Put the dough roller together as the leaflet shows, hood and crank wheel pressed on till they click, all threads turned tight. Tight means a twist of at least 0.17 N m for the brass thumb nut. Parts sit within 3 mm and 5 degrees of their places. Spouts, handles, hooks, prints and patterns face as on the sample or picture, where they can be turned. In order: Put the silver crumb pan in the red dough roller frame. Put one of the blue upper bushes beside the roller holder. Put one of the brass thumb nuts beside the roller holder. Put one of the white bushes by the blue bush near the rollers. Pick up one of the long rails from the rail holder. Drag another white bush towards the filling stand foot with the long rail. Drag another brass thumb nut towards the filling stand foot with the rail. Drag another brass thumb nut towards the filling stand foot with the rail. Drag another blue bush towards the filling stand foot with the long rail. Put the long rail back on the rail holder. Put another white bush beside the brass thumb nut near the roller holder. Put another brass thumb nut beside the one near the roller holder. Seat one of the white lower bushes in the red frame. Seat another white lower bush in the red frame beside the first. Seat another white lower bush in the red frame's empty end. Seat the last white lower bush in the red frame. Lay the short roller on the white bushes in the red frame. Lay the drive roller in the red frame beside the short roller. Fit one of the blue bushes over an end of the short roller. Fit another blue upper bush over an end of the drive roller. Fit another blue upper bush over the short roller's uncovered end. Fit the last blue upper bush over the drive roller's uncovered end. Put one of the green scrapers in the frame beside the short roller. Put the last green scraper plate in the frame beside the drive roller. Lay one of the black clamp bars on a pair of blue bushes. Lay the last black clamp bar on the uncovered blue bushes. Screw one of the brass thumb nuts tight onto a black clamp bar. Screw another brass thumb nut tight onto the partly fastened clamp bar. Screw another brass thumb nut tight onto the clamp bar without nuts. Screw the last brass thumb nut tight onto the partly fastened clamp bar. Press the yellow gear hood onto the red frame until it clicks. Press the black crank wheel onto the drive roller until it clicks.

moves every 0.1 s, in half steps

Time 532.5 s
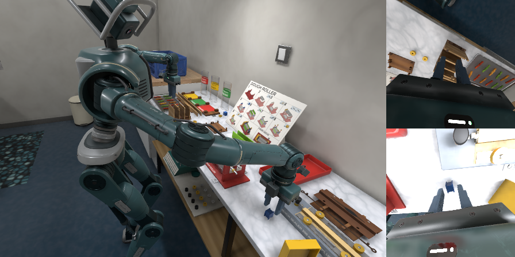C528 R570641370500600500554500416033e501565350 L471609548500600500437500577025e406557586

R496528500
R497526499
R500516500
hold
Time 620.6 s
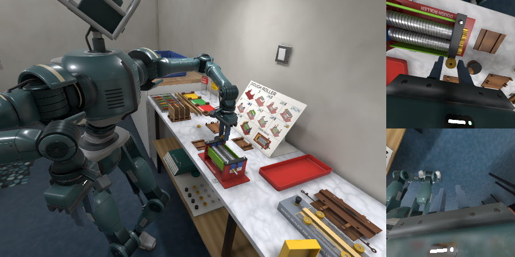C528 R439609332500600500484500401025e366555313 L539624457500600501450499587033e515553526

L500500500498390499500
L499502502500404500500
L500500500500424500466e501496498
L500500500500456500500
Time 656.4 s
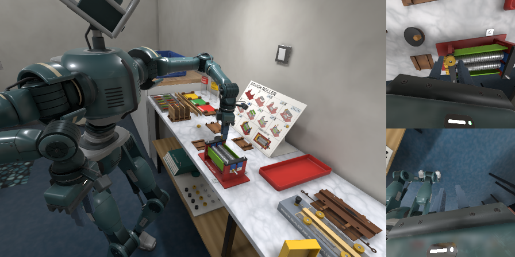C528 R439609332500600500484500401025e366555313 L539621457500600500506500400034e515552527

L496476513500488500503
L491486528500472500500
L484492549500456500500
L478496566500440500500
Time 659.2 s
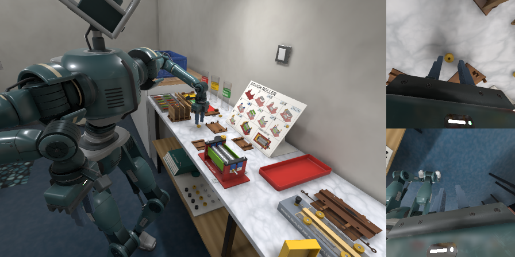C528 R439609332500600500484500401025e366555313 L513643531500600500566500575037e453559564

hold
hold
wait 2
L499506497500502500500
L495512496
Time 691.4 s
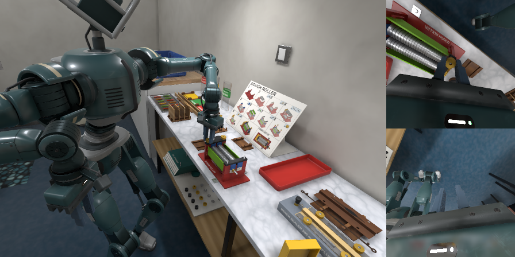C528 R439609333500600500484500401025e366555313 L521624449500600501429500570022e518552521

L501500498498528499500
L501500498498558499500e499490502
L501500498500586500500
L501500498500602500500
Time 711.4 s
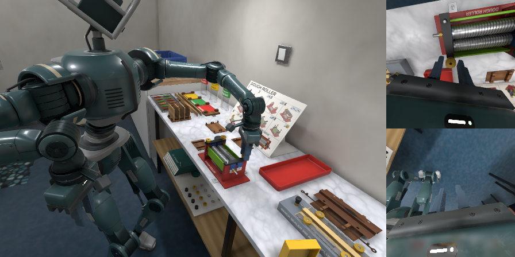C528 R439609332500600500484500401025e366556313 L556623421500600500483500599033e526555488

L500500500500384500500
L500500500500384500500
L500500500500384500500
L500500500500386500500
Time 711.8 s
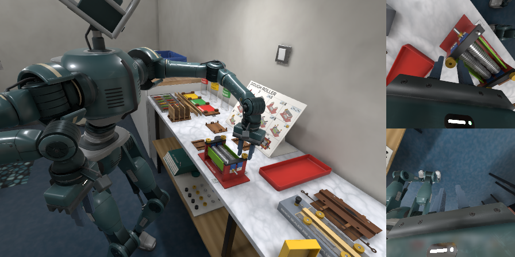C528 R439609332500600500484500401025e366555313 L556623421501600500415500553033e526554488

L500500500500402500500
L500500500500424500467
L500500500500456500500
hold
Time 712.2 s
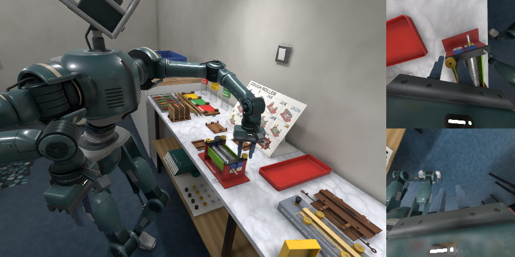C528 R439609332500600500484500401025e366555313 L556623421501600501400501510033e526554488

hold
hold
hold
hold
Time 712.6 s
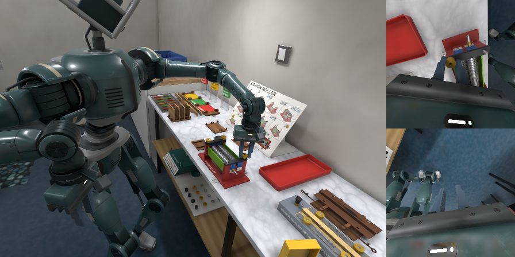C528 R439609332500600500484500401025e366555313 L556623421501600501401501510022e526554488

hold
hold
hold
L500500500500528500500
L500500500500558500500
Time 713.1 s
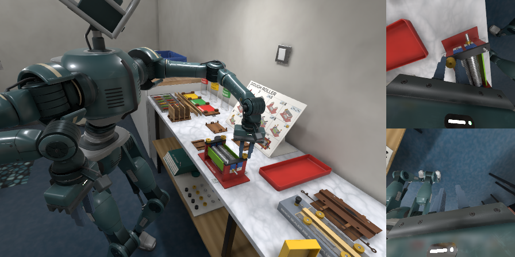C528 R439609332500600500484500401025e366555313 L556623421501600501403501523022e526554488

L500500500500586500500
L500500500500604500500
L500500500500614500500
L500500500500616500500
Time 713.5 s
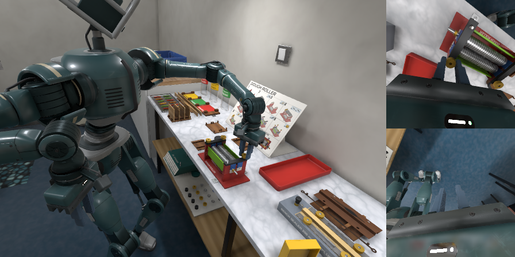C528 R439609332500600500484500401025e366555313 L556623421500600500445500583022e526555488

L502500501500618500500e500496500
L502500501500618500500
L502500501501616498500
L502500501501616498500
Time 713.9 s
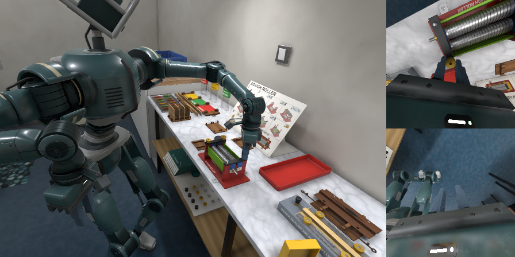C528 R439609332500600500484500401025e366555313 L556623421500600500526500597022e526555489

L502500501501616498500
L503500499501616498500
L503500499501616498500
L503500499501616498500
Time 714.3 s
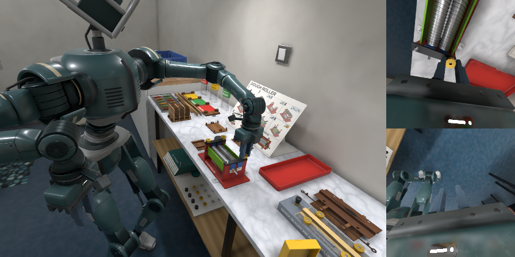C528 R439609333500600500484500401025e366555313 L556623421500600500589500545022e526555489

L503500499501616498500
L501500498501616498500
L501500498501618498500
L501500498499618497500e502492501
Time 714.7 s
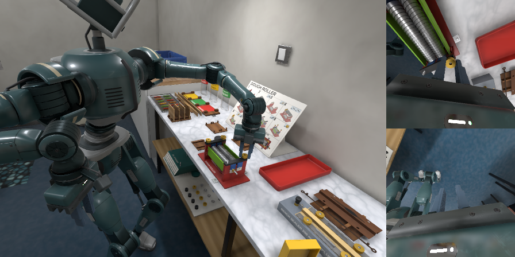C528 R439609333500600500484500401025e366555313 L556623421500600501593500463022e526556488

Re500500500 L501500498499616497500
L501500498501616498500
L501500498500616500500
L501500498500618500500
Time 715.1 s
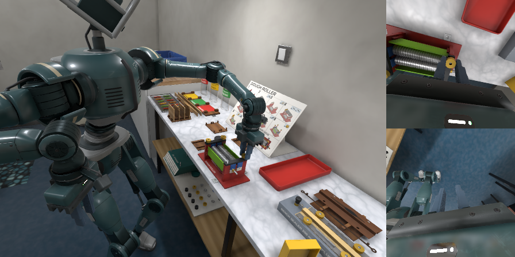C528 R439609333500600500484500401025e366555313 L556623421500600501535501406022e526555488

L501500498500616500500
L499500497500616500500
L498500499500616500500
L498500499500614500500
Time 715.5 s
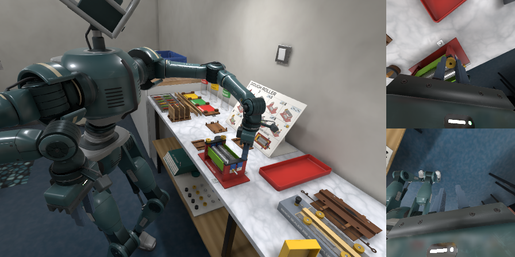C528 R439609332500600500484500401025e366555313 L556623421500600501453501411022e526556488

L498500499500598500500
L498500499500578500511
L500500500500544500500
L500500500
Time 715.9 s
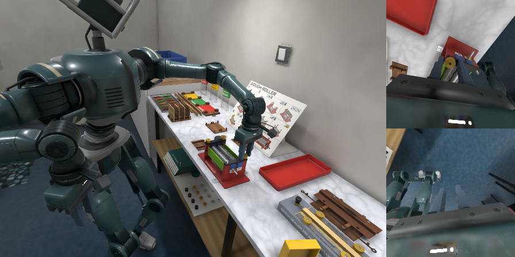C528 R439609332500600500484500401025e366555313 L556623421500600501419500442033e526556488

L500500500500502500500
L500500500500496500500
L500500500500472500500
L500500500500442500500
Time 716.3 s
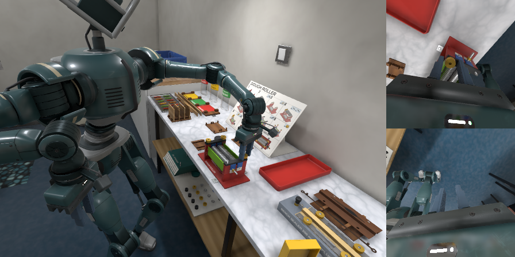C528 R439609332500600500484500401025e366555313 L556623421500600501427500431033e526556488

L500500500500414500500
L500500500500396500500
L500500500500386500500
L500500500500384500500
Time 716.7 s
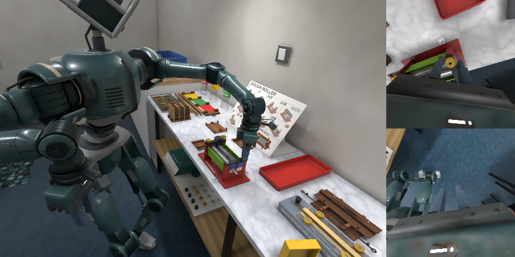C528 R439609332500600500484500401025e366555313 L556623421500600501494501400033e526556488

L500500500498384499500e501492503
Re500500500 L500500500498384499500
L502500501500384500500
L500500500500384500500
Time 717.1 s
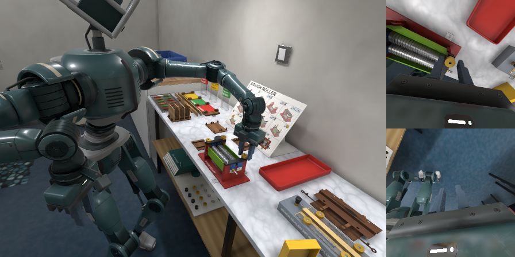C528 R439609332500600500484500401025e366555313 L556623421501600500570500429033e526554488

L499504502499384502500
L500500500499384502500
L500500500500384500500
L500500500500384500500
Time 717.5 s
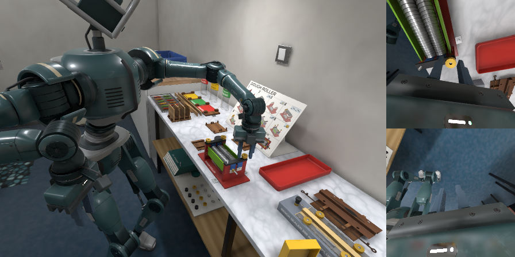C528 R439609332500600500484500401025e366555313 L556624421500600501600500505033e526555488

L500500500500384500500
L500500500500384500500
L500500500500384500500
L500500500498384499500
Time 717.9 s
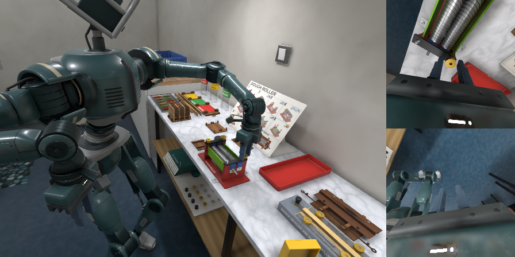C528 R439609332500600500484500401025e366555313 L556624421500600501563499578033e526555488

L500500500498384499500
L500500500500384500500
L500500500499384502500
L500500500499384502500
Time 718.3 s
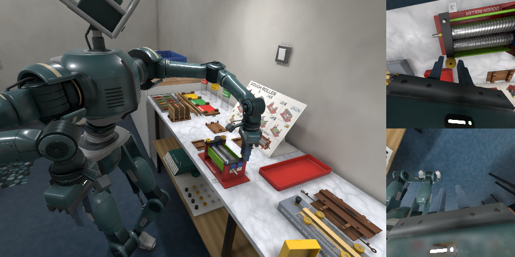C528 R439609332500600500484500401025e366555313 L556624421500600500484500599033e526555488

L500500500500384500500
L500500500500384500500e501492496
L500500500500384500500
L500498500500388500500
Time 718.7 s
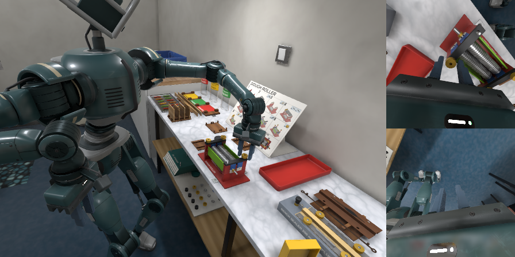C528 R439609332500600500484500401025e366555313 L556624421501600500416500554033e526554488

L500500500500404500500
L500500500500424500467
L500502500499456502500
hold
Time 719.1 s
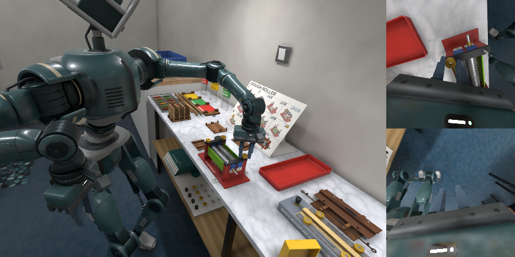C528 R439609332500600500484500401025e366555313 L556624421500600500401500511023e526554488

L500500500500498500500
hold
hold
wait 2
L500500500500528500500
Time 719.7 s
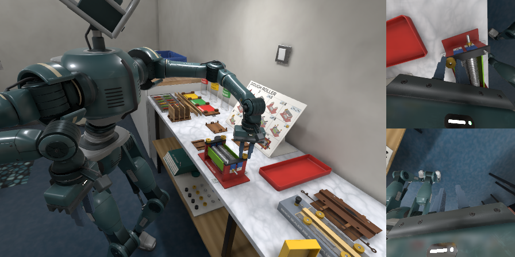C528 R439609332500600500484500401025e366555313 L556624421500600500401500513022e526554488

L500500500500560500500
L500500500500588500500
L500500500501604498500
L502500501501614498500
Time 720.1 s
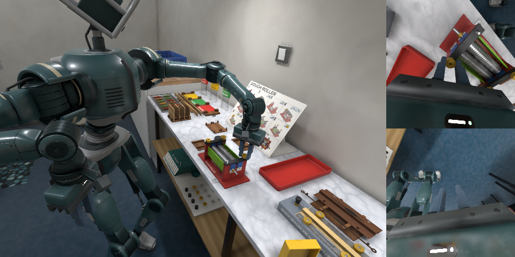C528 R439609332500600500484500401025e366555313 L556624421500600500429500571022e526555488

L502500501500616500500
L502500501500616500500
L502500501501616498500e500496500
L502500501501616498500
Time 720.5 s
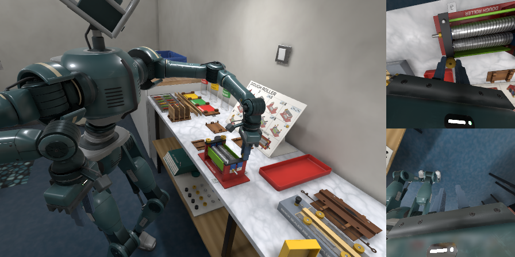C528 R439609332500600500484500401025e366555313 L556624421500600501506499600022e526555488

L503500499501616498500
L503500499500616500500
L503500499500618500500
L503500499501618498500
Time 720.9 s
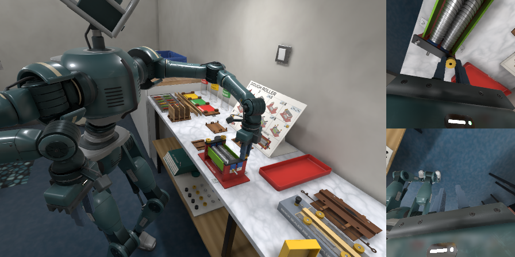C528 R439609333500600500484500401025e366555313 L556624421500600501578500562022e526556488

L503500499499616497500
L503500499499616497500
L503500499501616498500
L503500499501616498500
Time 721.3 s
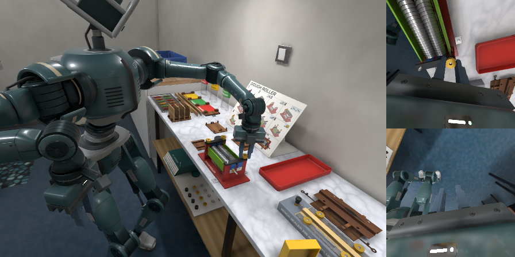C528 R439609333500600500484500401025e366555313 L556624421500600501599500483022e526556488

L501500498500616500500e501492498
L501500498500616500500
L501500498501618498500
L501500498501616498500
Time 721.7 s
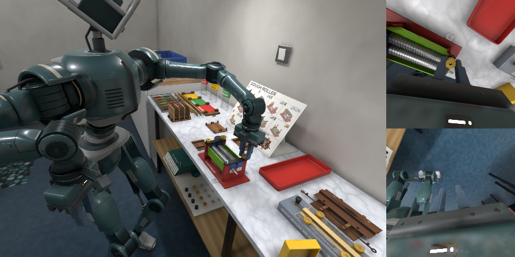C528 R439609332500600500484500401025e366556313 L556624421500600501553500415022e526556488

L501500498500616500500
L501500498500616500500
L501500498500616500500
L501500498500616500500
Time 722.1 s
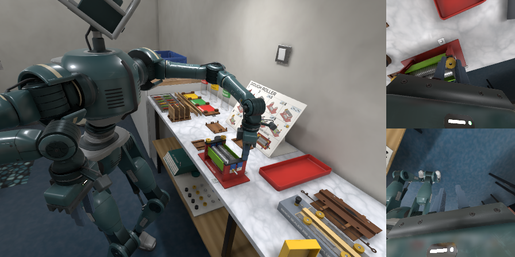C528 R439609333500600500484500401025e366556313 L556624421500600501473501404022e526556488

L501500498500614500500
L500500500500600500500
L500500500500576500511
L500500500500544500500
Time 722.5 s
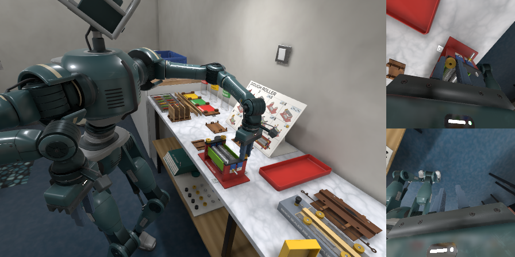C528 R439609332500600500484500401025e366556313 L556624421500600500420500440031e526557488

hold
hold
L500500500500494500500
L500500500500472500500e500492500
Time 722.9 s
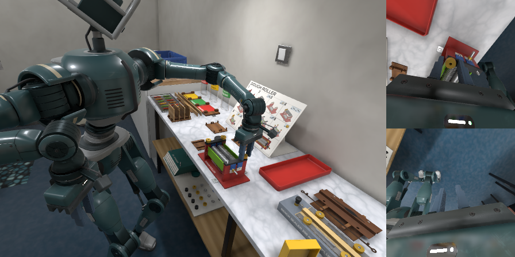C528 R439609332500600500484500401025e366556313 L556624421500600500421500439033e526557488

L500500500500444500500
L498500499500416500500
L498500499500396500500
L500500500500386500500
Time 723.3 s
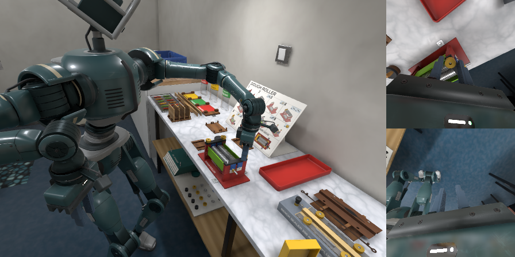C528 R439609332500600500484500401025e366556313 L556624421500600501473501404033e526556488

L502500501500384500500
L500500500498384499500
L500500500498384499500
L500500500500384500500
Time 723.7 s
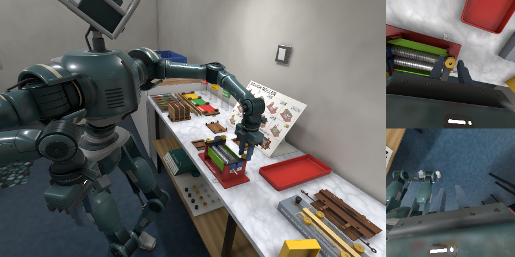C528 R439609332500600500484500401025e366556313 L556624421501600500554500416033e526556489

L500500500499384502500e501492498
L500500500499386502500
L500500500500384500500
L500500500500384500500
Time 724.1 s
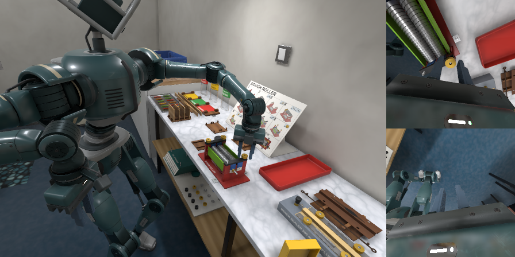C528 R439609332500600500484500401025e366556313 L556624421500600501599500483033e526555488

L500500500500384500500
L500500500500386500500
L500500500500386500500
L500500500500384500500
